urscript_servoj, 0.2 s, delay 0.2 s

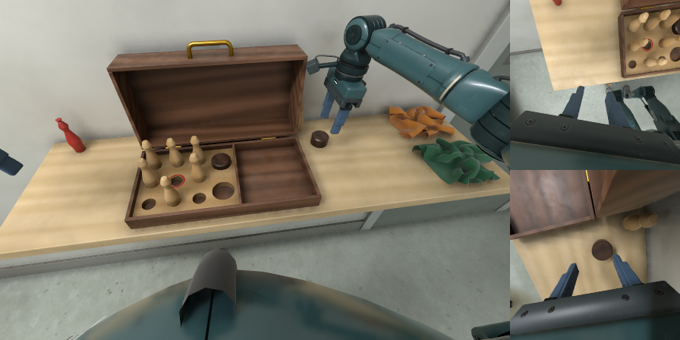R joints 79 37 -72 62 83 -94 -67, 587 -279 942, -1 10 -99, 100 2 -1, 64. L joints 68 72 -44 116 92 -106 21, 402 339 1061, 16 -7 -98, -35 -94 1, 40. Torso joints 389. Base. Head -8 48. Camera 107 -11 1315, 66 -9 -74, -14 -99 0
servoj([1.3873, 0.6398, -1.2609, 1.0755, 1.4439, -1.6449, -1.1779]) # right
rq_move(108) # right
servoj([1.1865, 1.2635, -0.7700, 2.0280, 1.6007, -1.8442, 0.3599]) # left
rq_move(163) # left
set_torso([0.389])
set_base([0.000, 0.000, 0.0000])
set_head([-0.1393, 0.8364])

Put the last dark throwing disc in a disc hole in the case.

servoj([1.3787, 0.5737, -1.2692, 0.9515, 1.4214, -1.6086, -1.2360]) # right
set_head([-0.1406, 0.8353])
